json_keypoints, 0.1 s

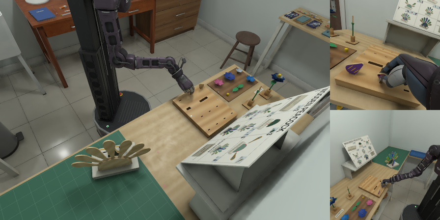R 520 -249 31, 45 14 -88, 59 -79 17, 0, tips 12 34 103, 20 43 106, 5 45 105, -8 34 48, -18 34 43. Base. Camera 415 -1030 791, -2 63 -78, 99 13 8
{"arm": {"points": [466.4, -265.5, 136.6, 514.0, -240.8, 28.8, 525.8, -256.6, 32.3], "thumb": [12.4, 34.3, 103.0], "index": [19.9, 43.5, 105.7], "middle": [5.0, 44.6, 105.2], "ring": [-8.2, 34.4, 47.7], "little": [-18.1, 33.9, 43.3]}, "base": [0.0, 0.0, 0.000]}

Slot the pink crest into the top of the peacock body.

{"arm": {"points": [455.5, -274.0, 170.5, 503.4, -251.3, 62.4, 514.4, -267.7, 65.7], "thumb": [18.8, 70.4, 77.2], "index": [13.6, 20.3, 92.5], "middle": [3.1, 23.2, 90.4], "ring": [-8.2, 34.5, 47.5], "little": [-17.8, 34.0, 43.3]}, "base": [0.1, -0.1, 0.000]}
